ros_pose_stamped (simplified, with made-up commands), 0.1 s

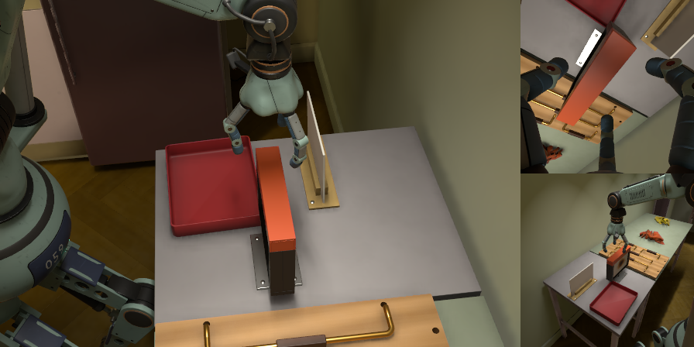R 449 116 252, -1 1 -100, 89 46 0, 94, tips 0 -55 147, 47 27 147, -47 27 147. Camera 669 -610 970, -22 66 -72, 96 29 -3
pose: {position: {x: 0.4486, y: 0.1156, z: 0.2516}, orientation: {x: -0.519, y: -0.855, z: -0.002, w: 0.005}}
gripper: {position: 0.0935}
thumb: {thumb_x: 0.0000, thumb_y: -0.0551, thumb_z: 0.1468}
index: {index_x: 0.0474, index_y: 0.0272, index_z: 0.1466}
middle: {middle_x: -0.0474, middle_y: 0.0271, middle_z: 0.1466}

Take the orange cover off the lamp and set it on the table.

pose: {position: {x: 0.4589, y: 0.1058, z: 0.2476}, orientation: {x: -0.549, y: -0.836, z: -0.003, w: 0.005}}
gripper: {position: 0.0936}
thumb: {thumb_x: 0.0000, thumb_y: -0.0549, thumb_z: 0.1460}
index: {index_x: 0.0477, index_y: 0.0272, index_z: 0.1463}
middle: {middle_x: -0.0477, middle_y: 0.0271, middle_z: 0.1463}
